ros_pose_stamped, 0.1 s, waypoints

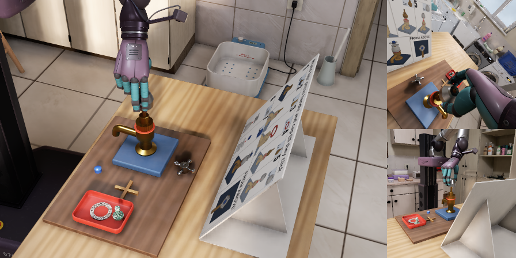R 536 -243 197, 0 0 -100, 24 -97 1, 43, tips 15 18 124, 24 76 125, 6 76 125, -10 42 56, -22 42 51. Camera 860 -1102 946, -17 72 -68, 97 25 2
pose: {position: {x: 0.5363, y: -0.2429, z: 0.1967}, orientation: {x: 0.993, y: 0.122, z: 0.000, w: 0.002}}
gripper: {position: 0.0433}
thumb: {thumb_x: 0.0151, thumb_y: 0.0176, thumb_z: 0.1243}
index: {index_x: 0.0238, index_y: 0.0762, index_z: 0.1254}
middle: {middle_x: 0.0062, middle_y: 0.0755, middle_z: 0.1247}
ring: {ring_x: -0.0103, ring_y: 0.0419, ring_z: 0.0559}
little: {little_x: -0.0221, little_y: 0.0423, little_z: 0.0508}

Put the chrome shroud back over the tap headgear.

pose: {position: {x: 0.5365, y: -0.2423, z: 0.1955}, orientation: {x: 0.993, y: 0.122, z: 0.000, w: 0.002}}
gripper: {position: 0.0292}
thumb: {thumb_x: 0.0163, thumb_y: 0.0345, thumb_z: 0.1212}
index: {index_x: 0.0227, index_y: 0.0668, index_z: 0.1240}
middle: {middle_x: 0.0062, middle_y: 0.0680, middle_z: 0.1228}
ring: {ring_x: -0.0105, ring_y: 0.0421, ring_z: 0.0558}
little: {little_x: -0.0217, little_y: 0.0423, little_z: 0.0506}
